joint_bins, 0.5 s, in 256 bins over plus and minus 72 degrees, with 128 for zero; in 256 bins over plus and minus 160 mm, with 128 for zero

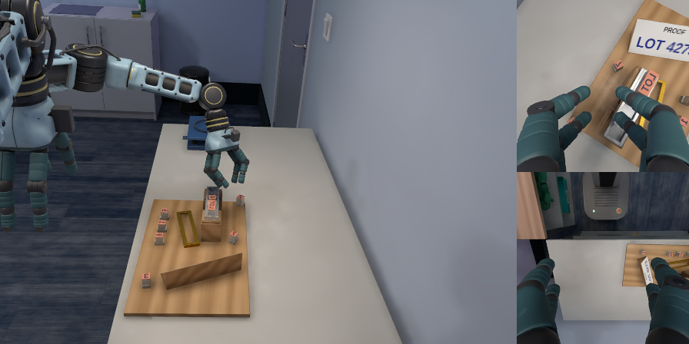R joints 116 26 -78 120 123 -98 8, 283 -32 402, 0 0 -100, 0 100 0, 112, tips 19 -66 131, 19 66 131, -19 66 131, -19 -66 131. L joints 73 64 -86 62 118 -65 17, 558 415 137, 23 -43 -87, -87 -49 1, 29, tips 19 23 131, 19 -23 131, -19 -22 131, -19 23 131. Torso joints 759. Camera 508 -535 746, 11 85 -52, 99 -8 8

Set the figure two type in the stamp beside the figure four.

128 128 128 128 128 128 128 255 128 128 128 128 128 128 128 128 128 128 128 128 126 124 120 126 106 159 198 67 128 128 128 128 128 128 128 128 128 128 128 128 128
